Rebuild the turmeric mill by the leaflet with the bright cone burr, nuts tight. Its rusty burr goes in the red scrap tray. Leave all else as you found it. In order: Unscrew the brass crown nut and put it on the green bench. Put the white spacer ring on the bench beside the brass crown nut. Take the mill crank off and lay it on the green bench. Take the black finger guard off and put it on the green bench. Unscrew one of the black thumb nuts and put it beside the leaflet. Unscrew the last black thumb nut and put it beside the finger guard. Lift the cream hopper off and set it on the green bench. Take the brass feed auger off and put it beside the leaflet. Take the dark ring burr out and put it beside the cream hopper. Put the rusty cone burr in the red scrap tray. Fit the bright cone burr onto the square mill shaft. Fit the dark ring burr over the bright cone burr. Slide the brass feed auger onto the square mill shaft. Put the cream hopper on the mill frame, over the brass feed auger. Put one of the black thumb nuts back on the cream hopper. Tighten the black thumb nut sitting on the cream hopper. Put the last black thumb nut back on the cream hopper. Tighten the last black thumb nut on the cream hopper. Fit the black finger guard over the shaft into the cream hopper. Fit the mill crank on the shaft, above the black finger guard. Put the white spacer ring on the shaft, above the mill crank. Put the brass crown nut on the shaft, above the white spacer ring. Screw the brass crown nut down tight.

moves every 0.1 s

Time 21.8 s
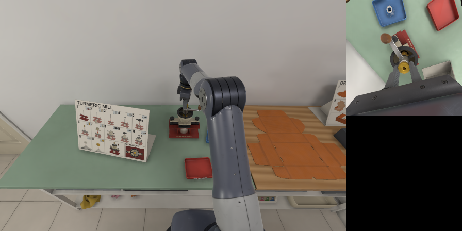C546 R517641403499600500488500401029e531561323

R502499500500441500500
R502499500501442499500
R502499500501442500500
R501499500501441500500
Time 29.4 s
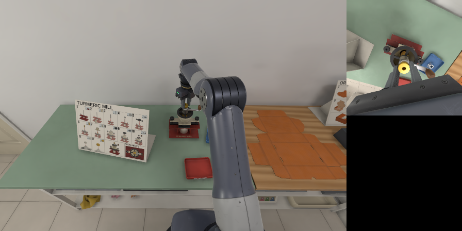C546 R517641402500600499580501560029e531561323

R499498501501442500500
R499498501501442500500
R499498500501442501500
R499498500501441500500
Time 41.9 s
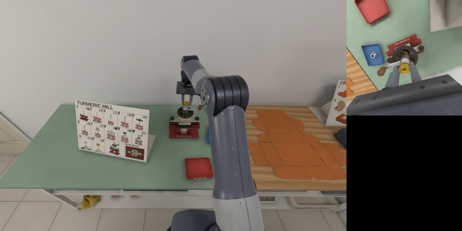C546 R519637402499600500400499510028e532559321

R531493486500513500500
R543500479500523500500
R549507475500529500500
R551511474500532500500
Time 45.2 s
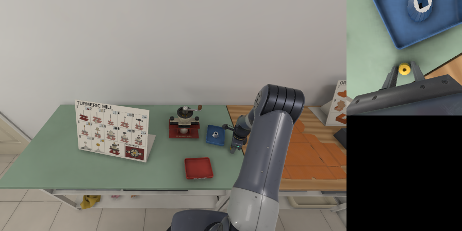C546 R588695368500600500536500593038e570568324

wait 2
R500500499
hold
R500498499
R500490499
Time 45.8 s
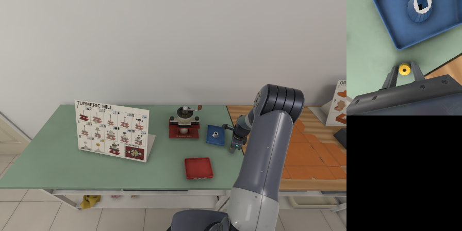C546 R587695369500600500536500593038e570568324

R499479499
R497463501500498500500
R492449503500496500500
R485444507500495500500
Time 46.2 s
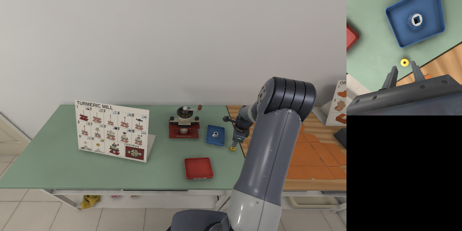C546 R585677370500600500533500595038e566558317

R478446510500494500500
R471449514500493500500
R465453517500494500500
R462458518500494501500
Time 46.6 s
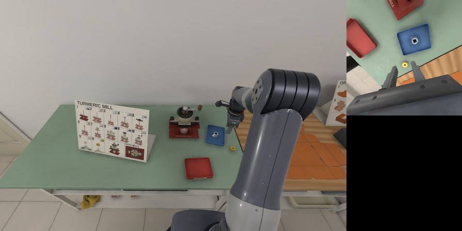C546 R571656377500600500523499597038e557549310

R458460520500494501500
R456465521500494500500
R454469522500494500500
R452473523500494501500
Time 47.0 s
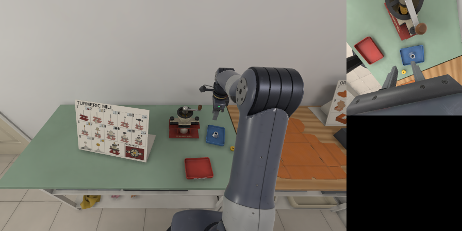C546 R551640386500600500514500599038e547547309

R451477523500494501500
R449481525500494501500
R448485525500494501500
R450495524500494500500
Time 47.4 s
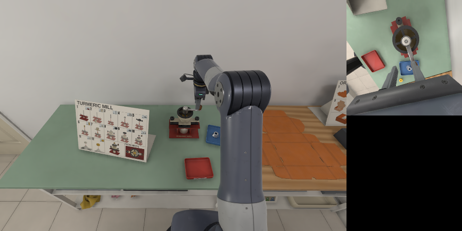C546 R529633397500600500505500600038e538552315

R454504521500495500506
R468511514501497501500
R486514507501498501500
R497509502
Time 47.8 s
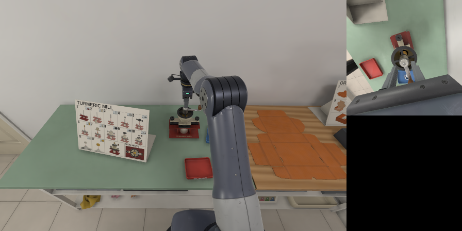C546 R517638403500600500500500600038e531560322

hold
hold
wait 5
R501499498
hold
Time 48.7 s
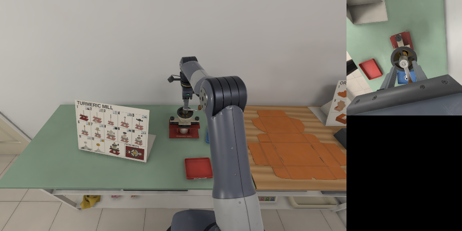C546 R517638403499600500500500600044e531560322

hold
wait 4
R502505498
R503511497
R503513498
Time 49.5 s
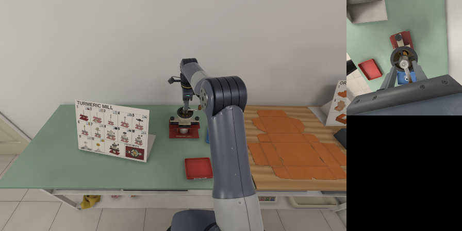C546 R518641402499600500500500600044e531560322

R502512499
R501507498
hold
hold
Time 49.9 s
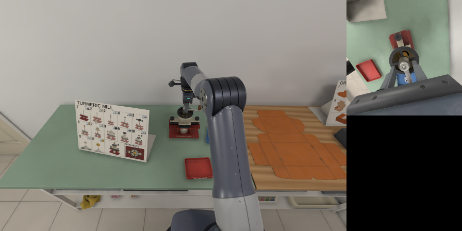C546 R518645402499600500500500600044e531561323

R500499499500500500465
hold
hold
R501499499
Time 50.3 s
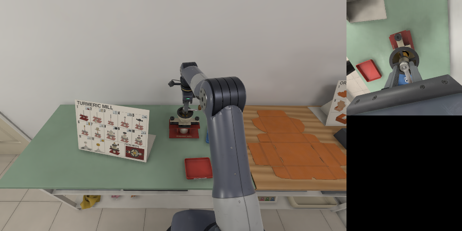C546 R518644402499600500500500600025e531561323

hold
hold
hold
hold
R501487499
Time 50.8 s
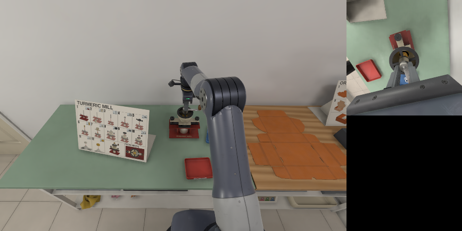C546 R518644402499600500500500600023e531561323

R503475498500502500500
R510468496500510500500
R519469494500519500500
R533482490500530500500
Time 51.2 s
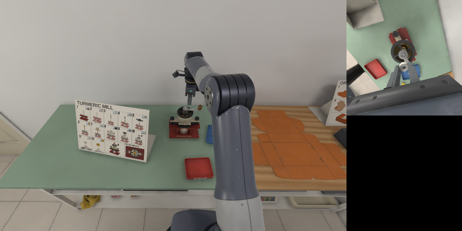C546 R524631401500600500521500598023e534557319

R546498487500539500500
R552511485500543500500
R551520485500544500500
R548525486501544500500
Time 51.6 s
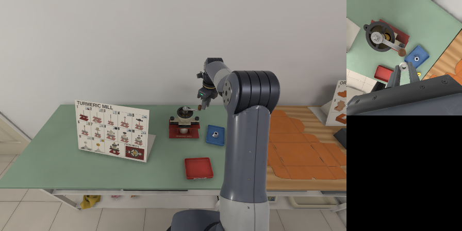C546 R545638395500600500576500564023e543552316

R547529486500544499500
R546531486500544499500
R544534487500545500500
R542537487501545500500
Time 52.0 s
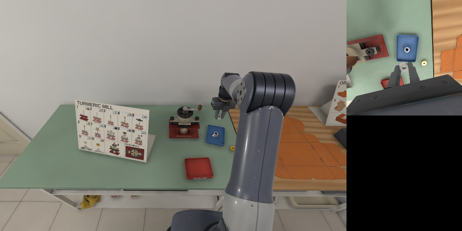C546 R565653390500600500600500501023e552554316

R539538488501544500500
R538541488500544500500
R536542489500544500500
R531544490500544500500
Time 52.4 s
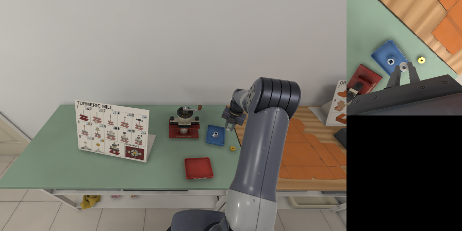C546 R581671385500600500579500438023e561561321

R526546491501542500500
R519546493501534499500
R512542496500523499500
R505532498500511500500
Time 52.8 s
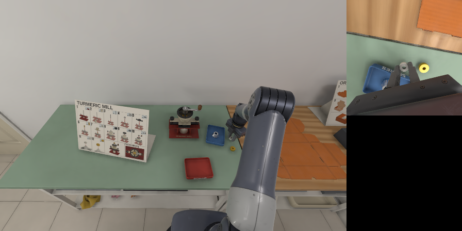C546 R589691383500600499544499410023e568572327

R502522499
R500511499
R500505499
hold
hold
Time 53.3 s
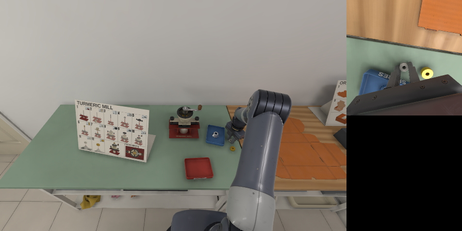C546 R589696383500600500543500410023e570576329

R500501499500500500510
hold
hold
hold
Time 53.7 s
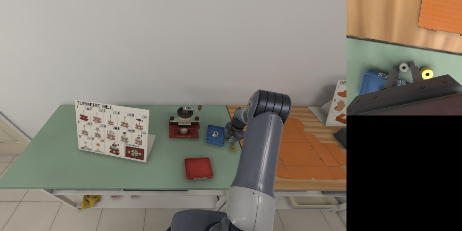C546 R589696383500600500543500410032e570576329

hold
hold
R499492499
R499483499500498500500
R497466500500486499500
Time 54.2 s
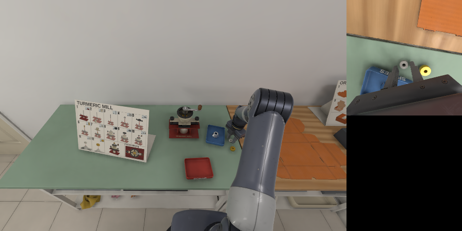C546 R589691383500600500546500411033e569574328

R493452502500472499500
R486446503500462500500
R479447505499456500500
R472448508499454500500
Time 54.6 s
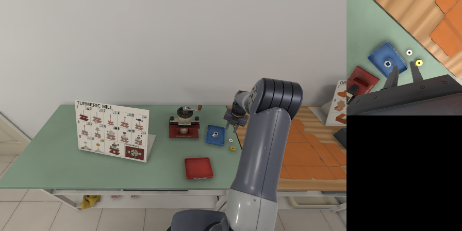C546 R581668385501600500588499453033e563561321

R466451509500454500500
R461455510500454500500
R458459511500454500500
R456463512499454500500
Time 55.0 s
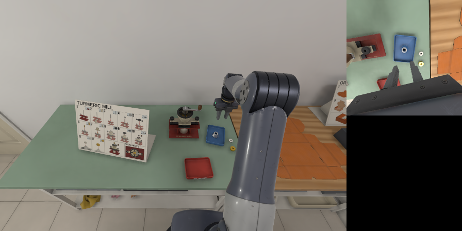C546 R564649390501600501598499522033e553553316

R454467512499455500500
R451471512500455501500
R449473513500454501500
R447478514500454500500
